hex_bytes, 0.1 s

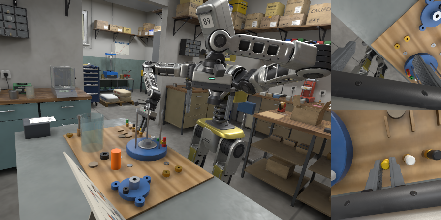R -101 400 1010, -27 94 -21, -62 0 79, 14. L 144 150 570, 0 100 0, -95 0 30, 110. Base. Camera 1301, 2 26 96, 100 -9 0

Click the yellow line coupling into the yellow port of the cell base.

80D7FE7DF800800800FF4800800800800800800000800800800
